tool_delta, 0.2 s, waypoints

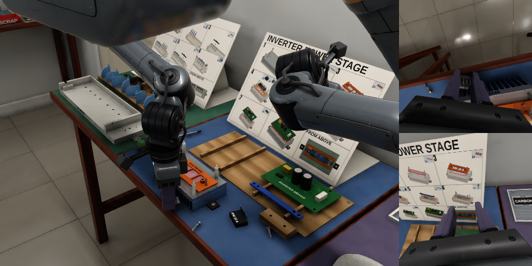R 289 394 772, 53 65 55, 72 0 -69, 42. L -77 580 679, 0 100 1, -22 -1 97, 25. Base. Camera 601, 0 51 86, 100 1 0

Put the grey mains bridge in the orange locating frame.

R500500500 L502499487500500500495 B500500500
